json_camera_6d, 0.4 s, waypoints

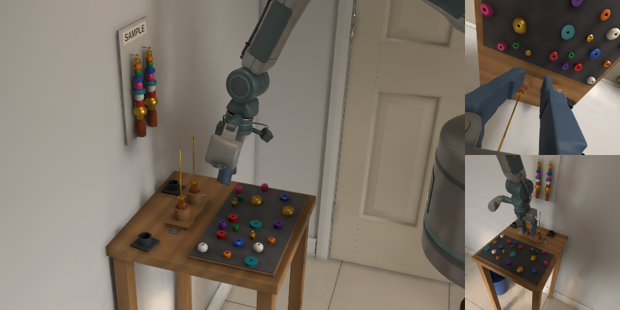R -18 54 1421, -21 86 47, -23 42 -88, 33. Base. Camera 1609, 1 -89 -45
{"arm": {"position": [-0.018, 0.054, 1.421], "rotation": [0.950, 0.293, -0.110, -0.232, 0.422, -0.877], "gripper": 0.033}, "base": [0.000, 0.000, 0.000]}

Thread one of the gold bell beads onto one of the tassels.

{"arm": {"position": [0.061, 0.089, 1.488], "rotation": [1.000, 0.015, 0.018, 0.012, 0.351, -0.936], "gripper": 0.033}, "base": [0.000, 0.000, 0.000]}
